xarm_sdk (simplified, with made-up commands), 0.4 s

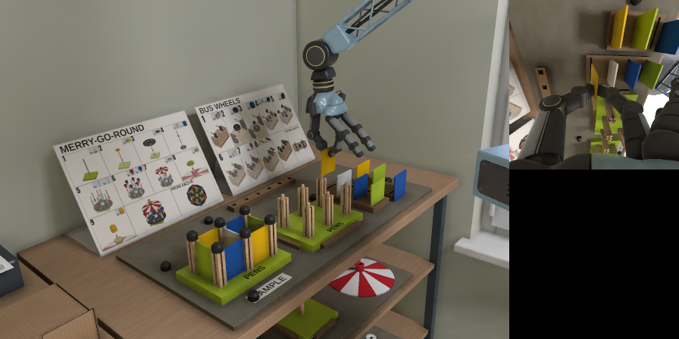R 802 123 151, -8 -4 -100, -92 -38 8, 0, tips 0 -10 174, 30 126 155, 0 10 177, -30 126 155. Camera -377 849 627, 86 -36 -36, -40 -91 -5
arm.set_servo_cartesian([802.1, 123.2, 151.3, 175.1, -0.5, -67.7])
arm.set_gripper_position(0)
arm.move_thumb(0.0, -9.9, 174.2)
arm.move_index(30.3, 125.8, 155.3)
arm.move_middle(0.0, 9.9, 176.8)
arm.move_ring(-30.3, 126.2, 155.2)

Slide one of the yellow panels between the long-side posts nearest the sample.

arm.set_servo_cartesian([757.1, 177.8, 214.1, 174.8, -0.4, -67.7])
arm.move_thumb(0.0, 19.9, 156.1)
arm.move_index(30.3, 125.9, 155.2)
arm.move_middle(0.0, -35.8, 143.7)
arm.move_ring(-30.3, 126.1, 155.3)
